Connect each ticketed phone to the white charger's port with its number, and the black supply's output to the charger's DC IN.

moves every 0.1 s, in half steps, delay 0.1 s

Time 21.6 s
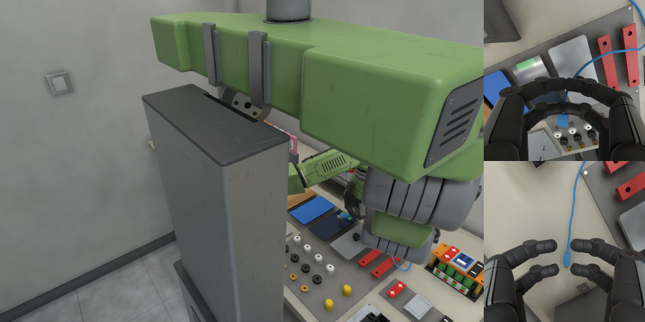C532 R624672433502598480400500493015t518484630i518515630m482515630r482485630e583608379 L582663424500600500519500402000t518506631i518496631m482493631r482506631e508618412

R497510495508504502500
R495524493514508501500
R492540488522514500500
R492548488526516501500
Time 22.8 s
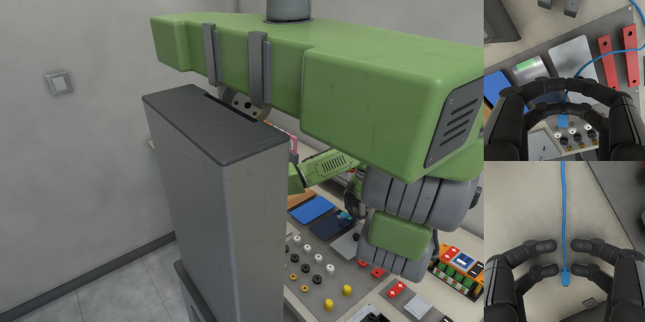C532 R622687431499600500400499505015t518484630i518515630m482515630r482485630e579620367 L582663424500600500519500402000t518506631i518496631m482493631r482506631e508618412

Rt500503500i500498500m500498500r500502500
Rt500505500i500495500m500495500r500505500
hold
Rt500504500i500495500m500495500r500505500
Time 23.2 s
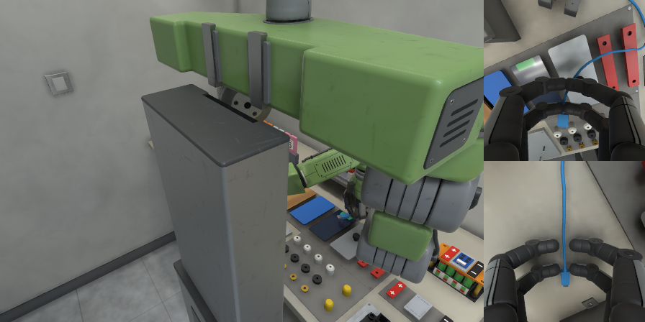C532 R622687431499600500400499505009t518488630i518513630m482513630r482487630e579620367 L582663424500600500519500402000t518506631i518496631m482493631r482506631e508618412

Rt500503500i500495500m500495500r500505500
Rt500503500i500495500m500495500r500505500
Rt500503500i500495500m500495500r500505500
Rt500504500m500499500r500499500
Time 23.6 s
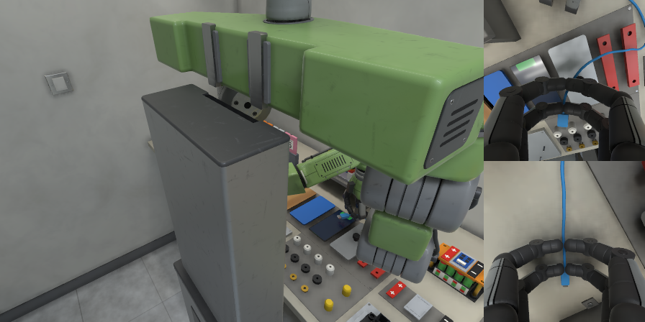C532 R622687431500600500400499505000t518492630i518507630m482508631r482492631e579620367 L582663424500600500519500402000t518506631i518496631m482493631r482506631e508618412

Rt500504500i500495500m500500499r500500499
R498502498t500504500i500495500m500500499r500500499
Rt500500499i500499499m500499499
Rt500503497i500494496m500494497r500506497
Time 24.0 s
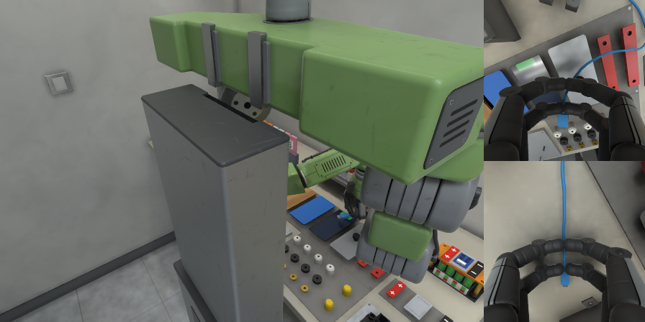C532 R622687431500600500400500505000t518493632i518506632m482508631r482492631e579620367 L582663424500600500519500402000t518506631i518496631m482493631r482506631e508618412

Rt500507495i500489493m500489494r500510494
Rt500509494i500486491m500486492r500513492
hold
R498500500
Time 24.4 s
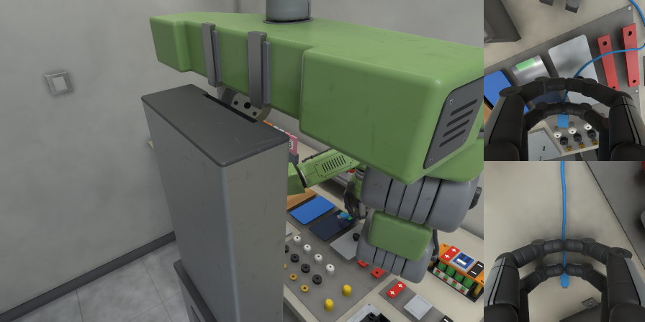C532 R622687431500600500400500505000t518493631i518506631m482507631r482492631e579620367 L582663424500600500519500402000t518506631i518496631m482493631r482506631e508618412

R498496500
R500482498
R500466498500498498500 L500498500
R501440496501494496500 L501492504500496500500
R498418489503486496500 L502484511500490500500
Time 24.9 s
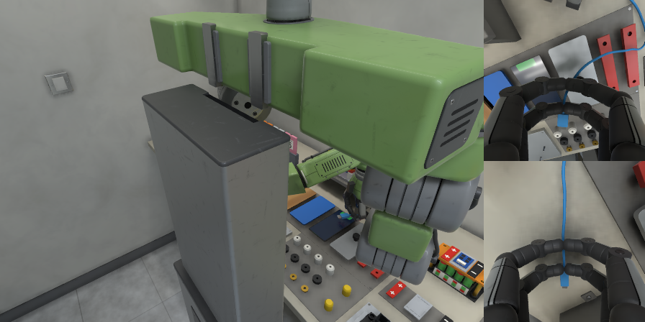C532 R623683431500600500400500504000t518493631i518505631m482507631r482492631e579620367 L583663424500600500519500402000t518506631i518496631m482493631r482506631e508618412

R502394482506470491500e497492493 L505466526500480500500e515476507
R504382472505456487500e496502491 L511450539500472500500e522460511
R505372464506442481500e497506493 L516436552500464500500e532452515
R506368458504436478500 L519430559500460500500
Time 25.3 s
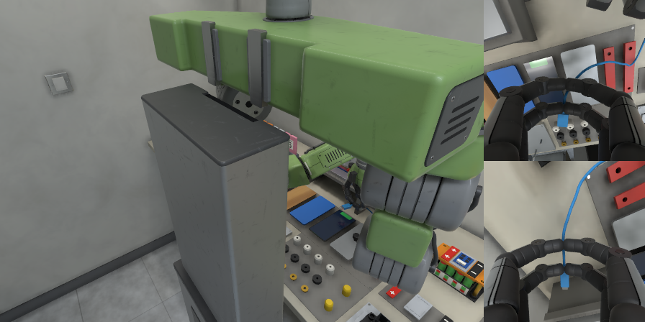C532 R623661427507600505402508481000t518493631i518505631m482507631r482492631e577619364 L584655430500600500534500406000t518506631i518496631m482493631r482506631e511614413

R506368458503432476500 L518424561500458500500
R506372460499430473500 L517428557500458500500
R505394466495424474500 L513440546502464498500
R503418474489418475500 L508452532505472497500
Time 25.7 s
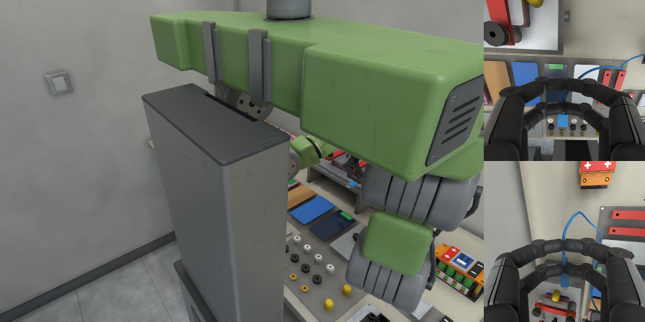C532 R625635420520597514425524438000t518493631i518505631m482507631r482492631e574615358 L588641442500600499560499420000t518506631i518496631m482493631r482506631e518604418

R503450484482412476500 L503468517507482493500
R501472494480406476500 L501478506508488491500
R498486498478404477500 L498488500507492493500
R498488498476406477500 L498488500508492491500
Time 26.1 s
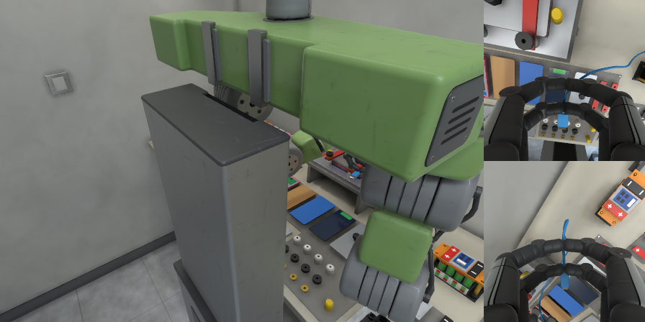C532 R626626417526595518481523405000t518493631i518505631m482507631r482492631e572609354 L589635446505600504570499428000t518506631i518496631m482493631r482506631e520602419

R500488498481416472500e480486476 L502488502513494486500
R502492498489432463500e472504466 L505488507521494478500e491516494
R508496500503454454500 L511488516533496468500
R513500498517474446500 L516488524544498456500
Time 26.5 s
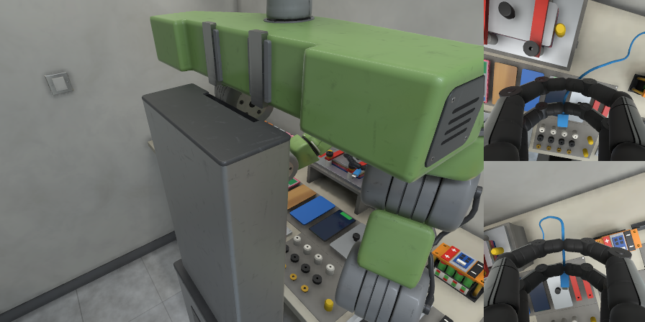C532 R627624417536590523538509408000t518493631i518505631m482507631r482492631e568607350 L591632448516598515573499431000t518506631i518496631m482493631r482506631e517605417

R516502499528486442500 L520486531551500449500
R518504500532492441500i500487491 L524488533554500446500
R520504502533496439500 L525488536556498446500
R522504502533498437500 L527488538556498444500
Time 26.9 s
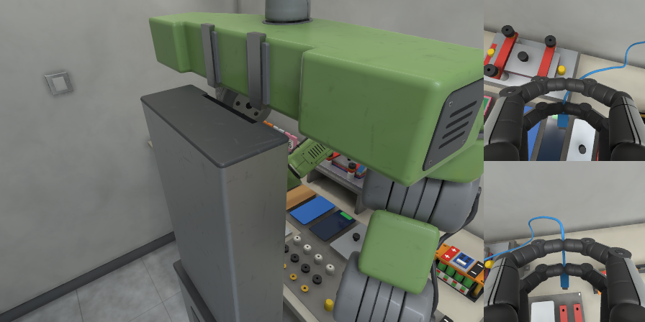C532 R631624418564564542550507414000t518493631i518505631m482507631r482492631e558621336 L596630455547575546573497431000t518506631i518496631m482493631r482506631e505620412

R522506502535498438500 L527488538556500444500
R522506500535498438500 L527490538556500444500
R522506502533498439500 L525490536556500446500
R520508504528498442500 L526492534553500449500
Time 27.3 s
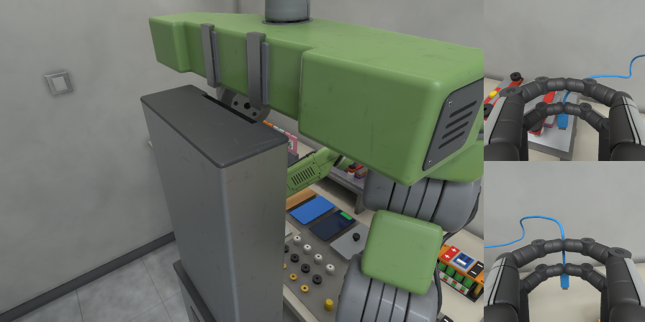C532 R637624419582520553553504415000t518493631i518505631m482507631r482492631e549630322 L602626464567531568572496431000t518506631i518496631m482493631r482506631e490631409

R513508505521498455500 L522496525540502461500
R509506506514498470500 L517500516527502475500
R505502503509500485500 L509498508515500487500
hold
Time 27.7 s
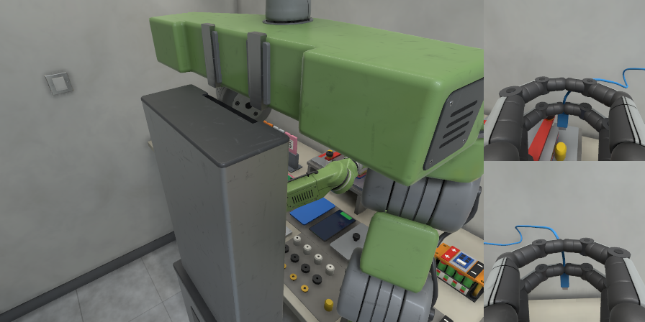C532 R640624420583490555555500417000t518494630i518504630m482507631r482492631e548636320 L607624468571496570570496429000t518506631i518496631m482493631r482506631e487636408

hold
Rt500508495
hold
hold
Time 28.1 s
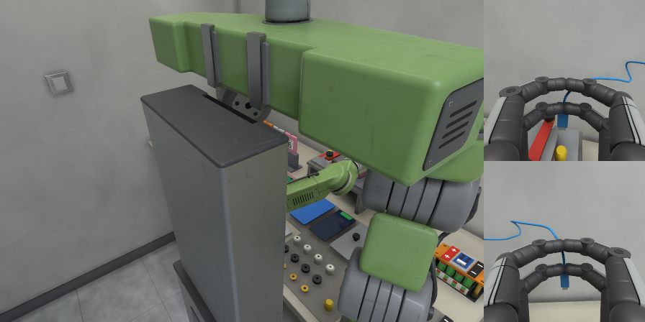C532 R640624420583489554555500416000t518494630i518504630m482507631r482492631e548637320 L607624468571495571571496429000t518506631i518496631m482493631r482506631e488636408

hold
hold
hold
hold
B498502500
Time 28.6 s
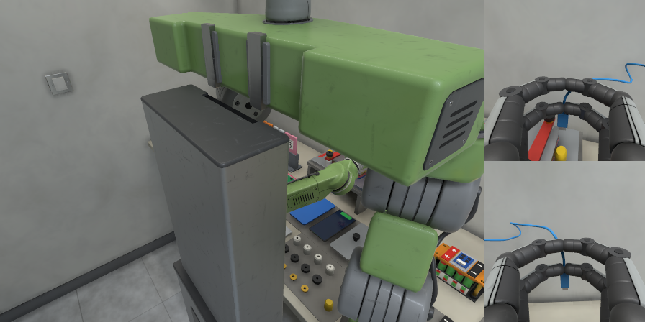C532 R640624420583489554555501416000t518494630i518504630m482507631r482492631e548637320 L607624469571495571571496429000t518506631i518496631m482493631r482506631e488636408

B492507500
B483515500
B474523500
B466531500
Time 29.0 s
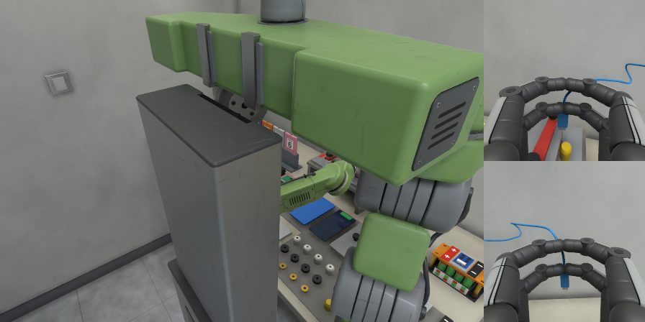C532 R636625420583490554555501416000t518494630i518504630m482507631r482492631e544637320 L603624469570495571571496429000t518506631i518496631m482493631r482506631e484636409

B459537500
B454542500
B450545500
B448546500
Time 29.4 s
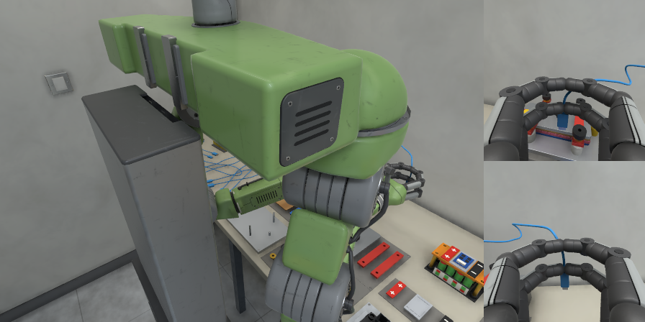C532 R611624424583489554555500416000t518494630i518504630m482507631r482492631e523637323 L578624473570495571571496429000t518506631i518496631m482493631r482506631e462636412

L500500500 B448546500
B450545500
B454542500
B459537500
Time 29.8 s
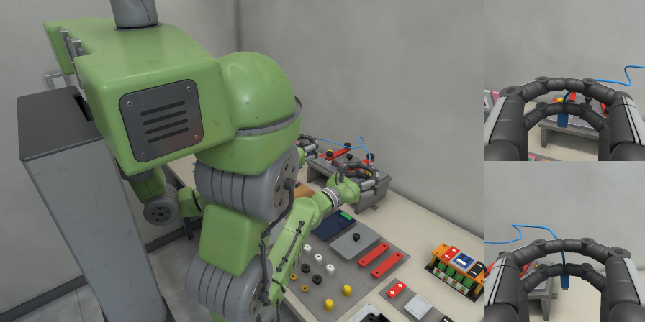C532 R583624428583489554555500416000t518494630i518504630m482507631r482492631e495637327 L550624476571495571571496429000t518506631i518496631m482493631r482506631e434636416

B465531500
B473524499
B482516499
B491508500
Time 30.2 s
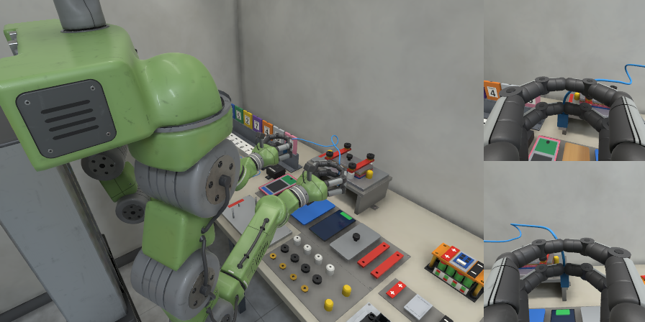C532 R564623430583489554554500416000t518494630i518504630m482507631r482492631e475637330 L531624479571495571570495429000t518506631i518496631m482493631r482506631e415636418

B497505501
B499509500
B497519500
B495529500
